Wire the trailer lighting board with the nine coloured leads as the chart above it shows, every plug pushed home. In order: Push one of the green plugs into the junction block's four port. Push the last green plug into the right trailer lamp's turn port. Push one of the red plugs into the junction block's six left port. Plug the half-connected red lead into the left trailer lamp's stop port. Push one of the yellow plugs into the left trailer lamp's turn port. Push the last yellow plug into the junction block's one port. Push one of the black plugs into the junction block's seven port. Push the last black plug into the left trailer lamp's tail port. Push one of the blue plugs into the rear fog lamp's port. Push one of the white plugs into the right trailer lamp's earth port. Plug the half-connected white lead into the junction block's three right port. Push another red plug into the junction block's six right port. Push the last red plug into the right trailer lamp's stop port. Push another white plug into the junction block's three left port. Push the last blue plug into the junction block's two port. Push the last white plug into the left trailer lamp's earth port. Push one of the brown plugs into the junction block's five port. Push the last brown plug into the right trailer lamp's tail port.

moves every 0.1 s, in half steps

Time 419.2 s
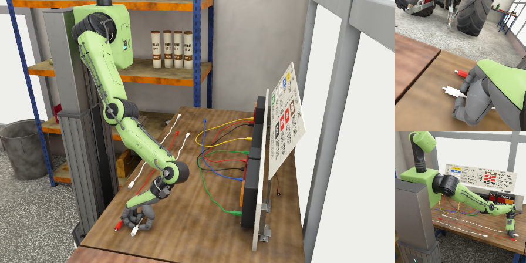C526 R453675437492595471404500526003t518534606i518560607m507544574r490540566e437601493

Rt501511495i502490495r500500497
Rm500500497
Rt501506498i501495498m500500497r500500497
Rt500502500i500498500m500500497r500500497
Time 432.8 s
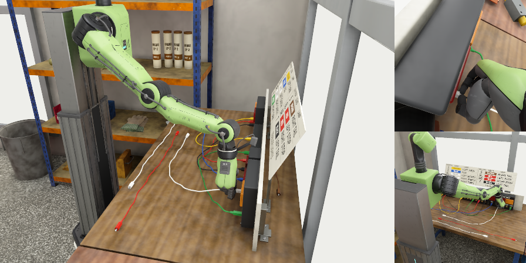C526 R531664471526589537468544416000t515540607i519555608m507545563r490543556e464590509

R523492497
R526490498499498496500
R522492499499498496500
R523488497
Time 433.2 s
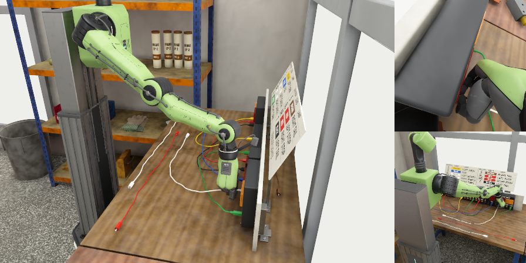C526 R532664471527589538469545416000t515540607i519555608m507545563r490543556e466587509

R526486498501500494500
hold
hold
hold
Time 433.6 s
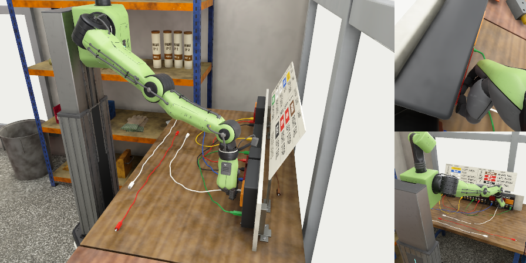C526 R532664471527588538468546417000t515540607i519555608m507545563r490543556e468584509

R513494497499498498500
R502502496498498501500t504513492
R499502498498498504500t504508494i502491494m500499502r500499502
R497502500t503500498i501499498m500499506r500499505
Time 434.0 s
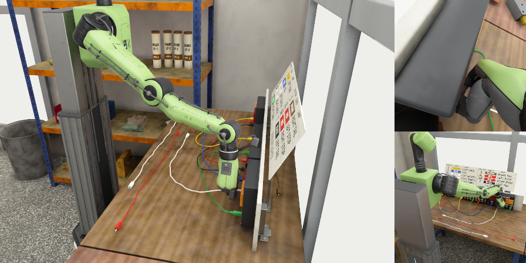C526 R532664471525589538468545416000t515540606i519555608m507544564r490542557e466587509

Rt502494500i499505500m500497509r501497507
Rt502494500i499506500m500500505r501498507
R500500500t502495501i499506501m500500503r500499505
Rt502496500i500502500m500500502r500500503
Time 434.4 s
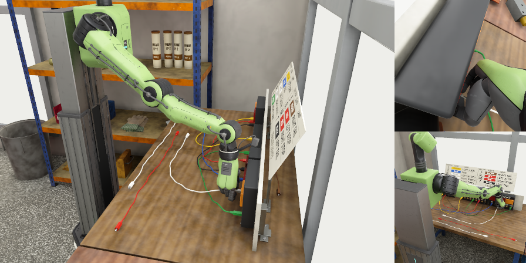C526 R532664471525589538468544416003t518534606i518561608m507543571r490540565e465588509

R497498500t501496500i500502500m499500502
R497492502498494501500t500498500m499501503r500500501
R492484506497486502500t499499500m500501502
R487476512496478505500
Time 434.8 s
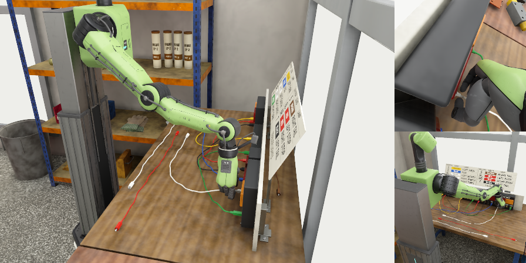C526 R531662472521590538473542413007t518531606i518563608m506544574r490540566e463592509

R480472523495470506500
R476474538494464505500
R471480555494460502500
R469488571493454498500
